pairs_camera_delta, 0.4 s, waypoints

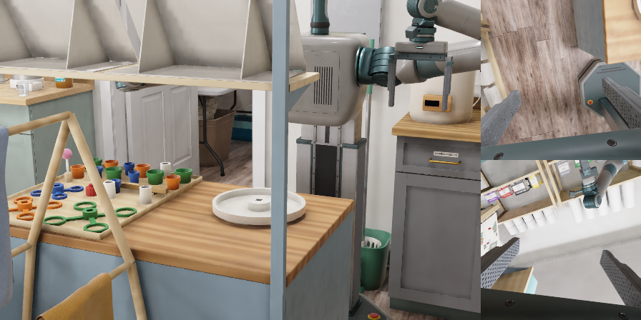R -3 -329 1860, 80 -11 -59, 39 -66 65, 128. L 474 -151 1784, 0 97 26, -91 -10 40, 128. Base. Camera 618, 0 -97 -26

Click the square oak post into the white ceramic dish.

R: position x=+6 y=+45 z=+73 rotation rx=-11.2 ry=-16.3 rz=+16.7 | L: position x=+0 y=+0 z=+0 rotation rx=-0.1 ry=+0.0 rz=+0.0 | base forward=+0 left=+0 turn_left=+0.0
